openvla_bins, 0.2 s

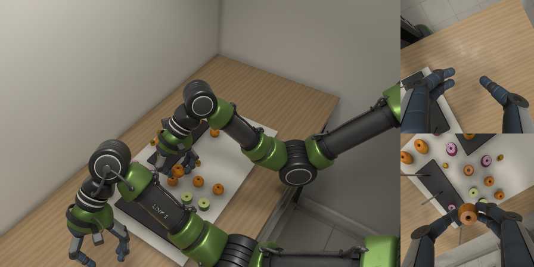R -63 100 914, 0 70 71, 88 -34 33, 29, tips 0 -23 145, 12 22 146, -12 24 147. L -207 271 727, 14 88 45, -91 29 -28, 45, tips 0 32 145, 12 -30 147, -12 -31 147. Base. Camera 900, 0 -70 -71

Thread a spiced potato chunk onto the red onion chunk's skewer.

112 144 100 129 119 119 28 128 128 128 128 128 128 128 128 128 128 128 128 128 128 128 91 128 128 128 128 128 128 128 128 128 128 128 128
